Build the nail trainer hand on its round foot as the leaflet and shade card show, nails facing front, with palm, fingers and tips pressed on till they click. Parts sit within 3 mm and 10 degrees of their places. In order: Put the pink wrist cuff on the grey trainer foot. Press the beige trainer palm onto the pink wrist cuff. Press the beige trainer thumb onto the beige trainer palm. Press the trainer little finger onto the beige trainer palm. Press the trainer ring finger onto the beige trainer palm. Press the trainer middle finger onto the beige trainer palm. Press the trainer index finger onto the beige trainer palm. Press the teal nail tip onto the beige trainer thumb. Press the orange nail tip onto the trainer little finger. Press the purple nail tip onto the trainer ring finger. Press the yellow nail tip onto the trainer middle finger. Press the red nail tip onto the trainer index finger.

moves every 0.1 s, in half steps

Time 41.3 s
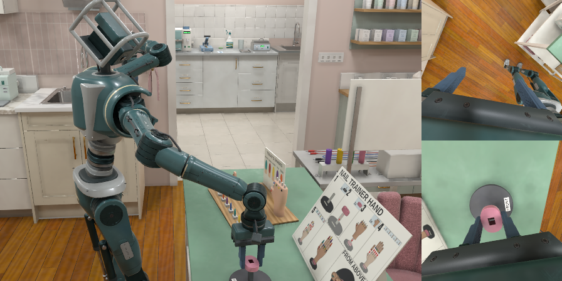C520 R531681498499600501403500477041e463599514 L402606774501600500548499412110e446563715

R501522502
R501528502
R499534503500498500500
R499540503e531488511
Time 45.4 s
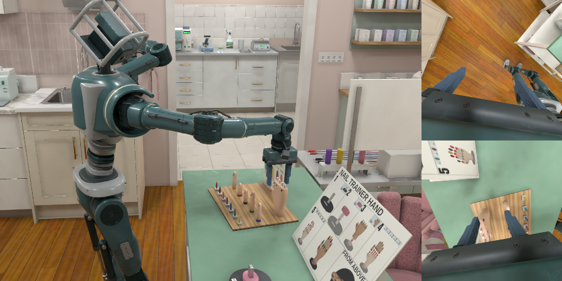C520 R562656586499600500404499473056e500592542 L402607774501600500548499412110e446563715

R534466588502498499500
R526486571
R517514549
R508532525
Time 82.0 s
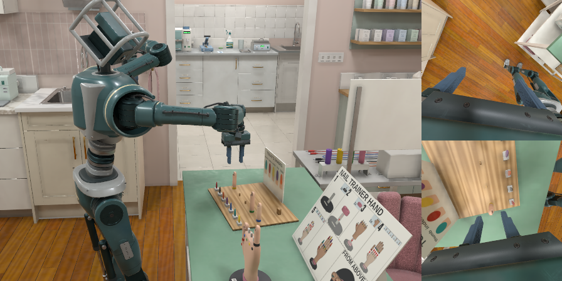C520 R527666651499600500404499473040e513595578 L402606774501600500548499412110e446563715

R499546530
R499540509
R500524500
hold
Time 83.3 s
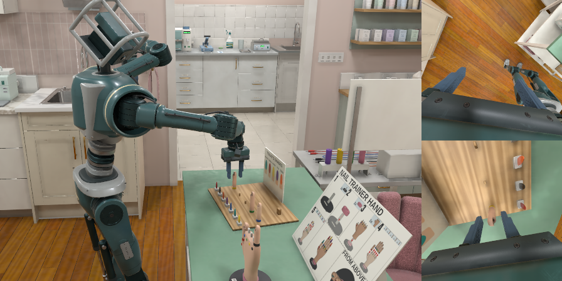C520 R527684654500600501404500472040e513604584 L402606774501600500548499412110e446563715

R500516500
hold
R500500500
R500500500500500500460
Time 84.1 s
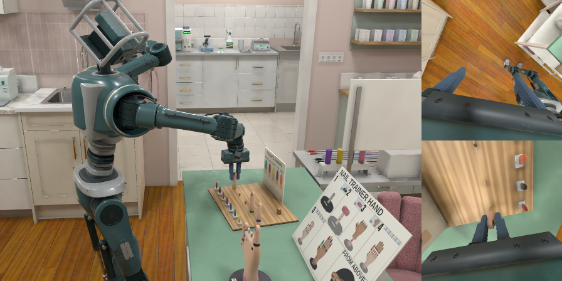C520 R527685654500600501404500472017e513605584 L402606774501600500548499412110e446563715

hold
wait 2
R500480500
R501460497
R501444483
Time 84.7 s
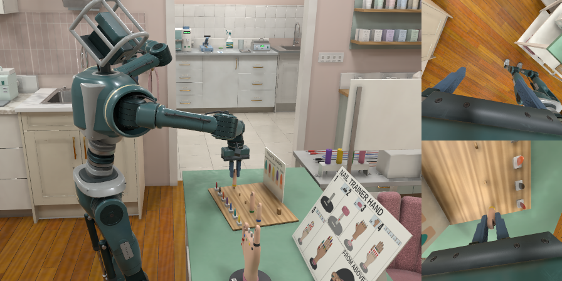C520 R527681654500600501404500472016e513603583 L402606774501600500548499412110e446563715

R500438462
R503448434
R505464408e486474414
R505470395e477472400
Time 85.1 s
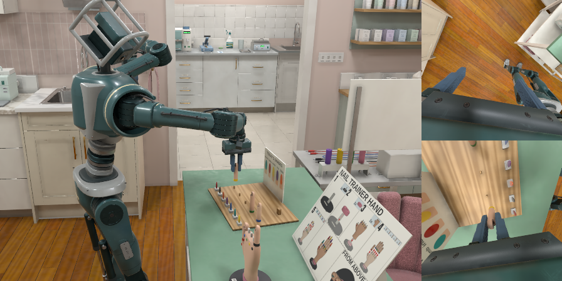C520 R528670640500600502404501472016e511597568 L402606774501600500548499412110e446562715

R504472393
R502472394498502501500
R503468396
R502470392
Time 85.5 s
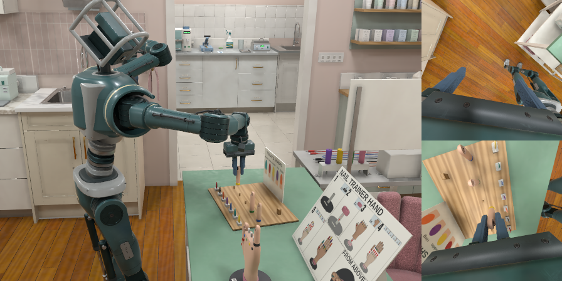C520 R528664619500600502404501473016e503593547 L402606774501600500548499412110e446563715

R504470393
R504470393
R504470393500502500500
R502472394
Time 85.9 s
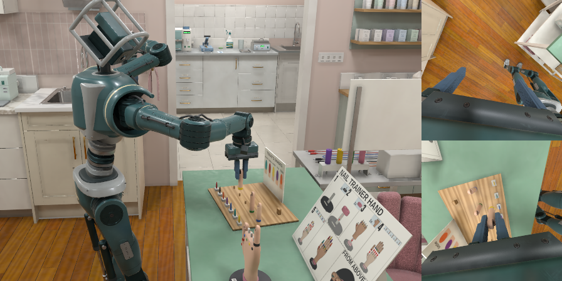C520 R529657593501600502404501474016e489593529 L402606774501600500548499412110e446563715

R502474394
R504474393498502501500
R504474393
R504474393
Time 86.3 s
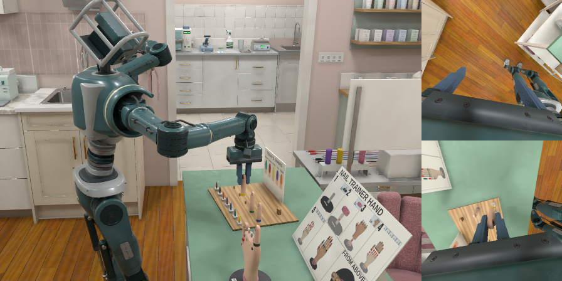C520 R530651569500600502403501475016e473594518 L402606774501600500548499412110e446563715

R504472393
R503470396e451512481
R503468396500502500500e459514484
R503468396e466510488
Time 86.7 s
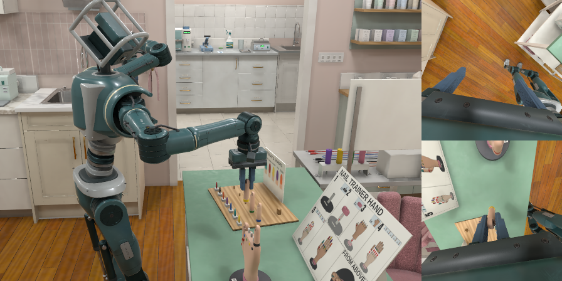C520 R530644546501600502403501475016e462596513 L402606774501600500548499412110e446563715

R503466396e474508492
R504464398
R504460398498502501500
R502458400
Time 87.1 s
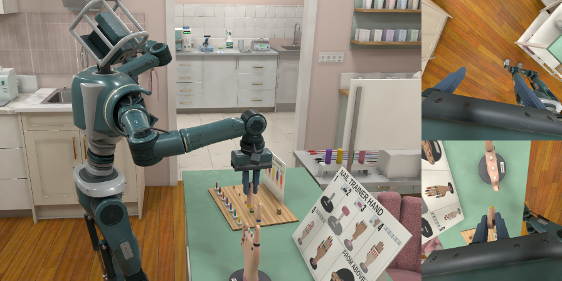C520 R531636523501600502403501476016e458597512 L402606774501600500548499412110e446563715

R503454402
R503454408
R503460415
R504484431
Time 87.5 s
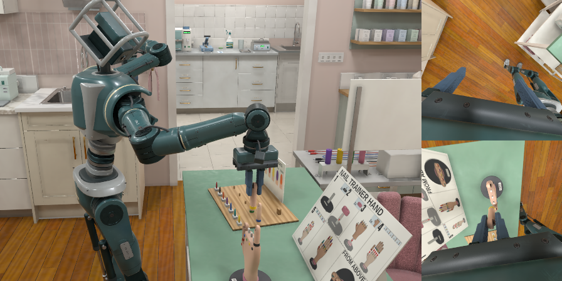C520 R531626502500600502403501476016e461595513 L402606774501600500548499412110e446563715

R504512450
R504540473e498508501
R501558491
R502556499
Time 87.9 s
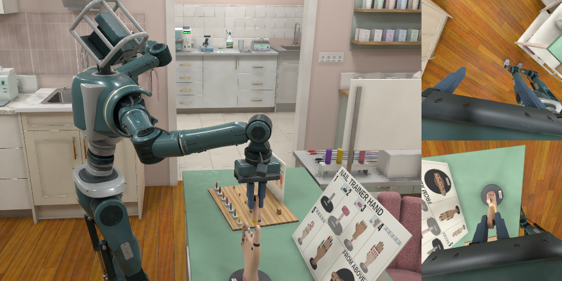C520 R531633495500600501403500476016e461596513 L402606774501600500548499412110e446563715

R501544502
R500526500502502499500
hold
R500500500500500500500
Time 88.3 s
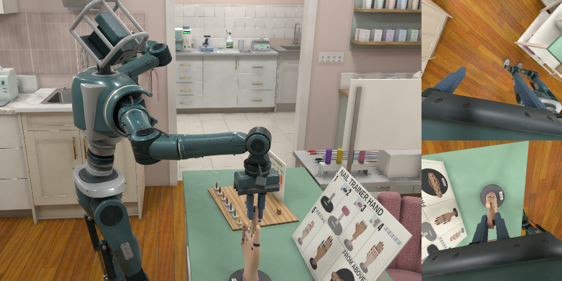C520 R531640495500600502403501477016e459596512 L402606774501600500548499412110e446563715

hold
hold
R500504500
R502508499
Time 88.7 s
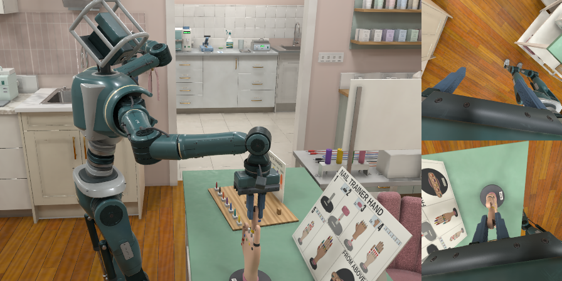C520 R531640495500600501403501477016e459596512 L402606774501600500548499412110e446563715

R502512499497498499500
R501512502
R500510500
R500510500
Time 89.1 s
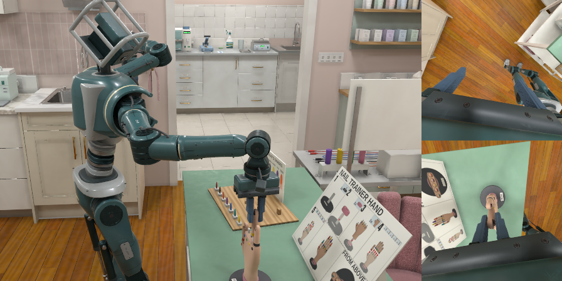C520 R532642495501600500403501476016e459596512 L402606774501600500548499412110e446563715

R502512499
R501512497
R499510498
R499514498
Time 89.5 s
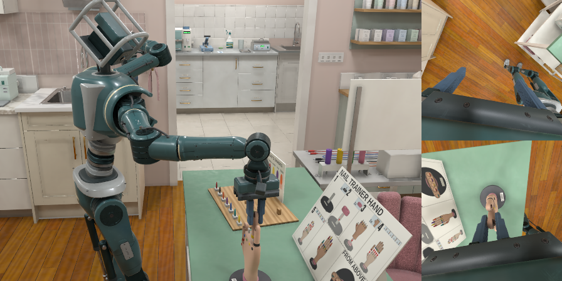C520 R532644495501600501403501476016e459596512 L402607774501600500548499412110e446563715

R501516497
R501512497
R501512497
R501512497
